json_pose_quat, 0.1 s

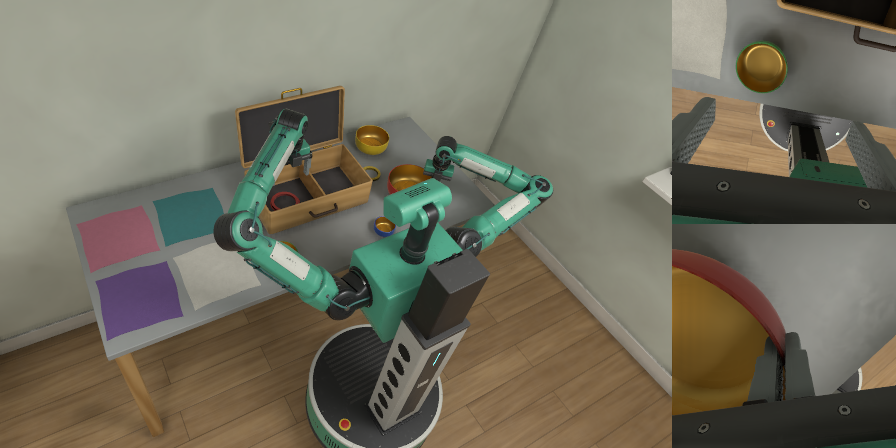R 409 -417 901, 0 -1 -100, -71 -71 1, 4. L 447 225 1175, 0 0 -100, 0 -100 0, 110. Base. Camera -589 790 2293, 53 -40 -75, -50 -86 11
{"right": {"position": [0.409, -0.417, 0.901], "rotation": [0.005, 0.924, -0.382, 0.004], "gripper": 0.004}, "left": {"position": [0.447, 0.225, 1.175], "rotation": [0.000, -1.000, -0.001, 0.001], "gripper": 0.110}, "base": [0.000, 0.000, 0.000]}

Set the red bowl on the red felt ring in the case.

{"right": {"position": [0.409, -0.417, 0.919], "rotation": [-0.004, 0.924, -0.382, 0.008], "gripper": 0.000}}
